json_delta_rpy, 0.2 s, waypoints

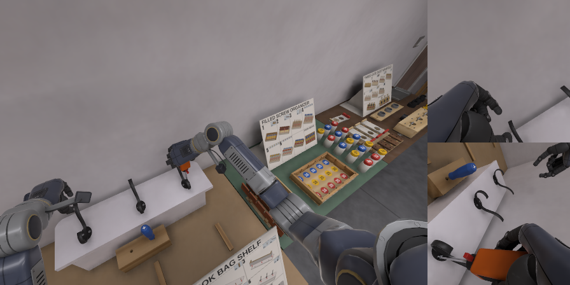R 573 16 1156, 54 10 -84, -26 96 -5, 35, tips 3 20 123, 21 70 125, 5 72 125, -13 64 121, -27 66 109. L 439 340 1215, 24 9 -97, -91 -33 -25, 18, tips 15 -23 125, 15 -70 125, 6 -43 74, -10 -40 66, -21 -40 59. Base. Camera 114 -15 1708, 69 -14 -71, -20 -98 0

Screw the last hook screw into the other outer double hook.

{"right": {"position": {"x": -2.5, "y": -3.6, "z": 1.5}, "rotation": {"roll": 1.4, "pitch": -0.7, "yaw": 0.0}, "grip": 0.21, "thumb": {"thumb_x": 13.0, "thumb_y": 38.0, "thumb_z": -12.0}, "index": {"index_x": -1.1, "index_y": -23.4, "index_z": -8.9}, "middle": {"middle_x": -0.8, "middle_y": -12.6, "middle_z": -4.0}, "ring": {"ring_x": 0.0, "ring_y": -1.4, "ring_z": -0.4}, "little": {"little_x": 0.0, "little_y": -0.1, "little_z": 0.0}}, "left": {"position": {"x": -0.2, "y": 0.4, "z": 0.0}, "rotation": {"roll": 0.1, "pitch": -0.1, "yaw": -0.3}, "grip": 0.20, "thumb": {"thumb_x": 0.2, "thumb_y": 0.4, "thumb_z": -0.5}, "index": {"index_x": -0.5, "index_y": -0.6, "index_z": -0.3}, "middle": {"middle_x": -0.1, "middle_y": -0.2, "middle_z": 0.3}, "ring": {"ring_x": -0.1, "ring_y": 0.1, "ring_z": 0.0}, "little": {"little_x": 0.3, "little_y": -0.1, "little_z": 0.1}}, "base": {"forward": 0.1, "left": -0.2, "turn_left": 0.0}}
